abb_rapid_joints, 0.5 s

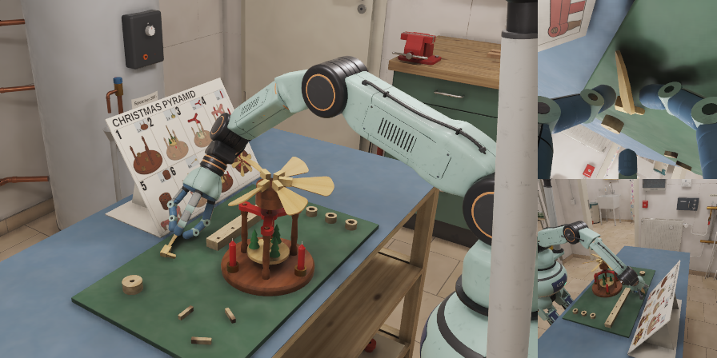R joints 9 59 60 49 65 142, 641 59 44, 7 66 -75, -99 0 -10, 50, tips 0 -19 147, 17 10 147, -52 30 147. Torso joints 274. Base. Camera -161 903 738, 50 -75 -44, -83 -56 2
MoveAbsJ [9.3,59.2,60.3,48.6,65.4,142.0], vmax, fine, tool0;
g_MoveTo 49.6;
Set_thumb [0.0,-19.0,146.7];
Set_index [16.8,9.8,146.8];
Set_middle [-51.6,30.3,147.0];
Set_torso [274.4];
Set_base [0.0,0.0,0.0];

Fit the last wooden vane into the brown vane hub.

g_MoveTo 36.6;
Set_thumb [0.0,-8.8,146.8];
Set_index [8.0,4.8,144.8];
Set_middle [-51.7,30.2,146.2];
Set_base [0.0,-0.2,0.0];
